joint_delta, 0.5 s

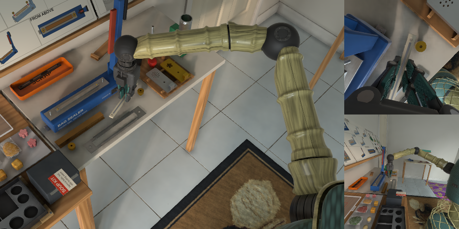R joints 120 50 51 90 109 76 116, 807 -392 51, 0 0 -100, -100 -9 0, 15. Torso joints 454. Base. Camera 307 359 1172, 22 -55 -81, -86 -50 10

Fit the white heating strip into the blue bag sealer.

R500468544507508531336495 T499 B500500500
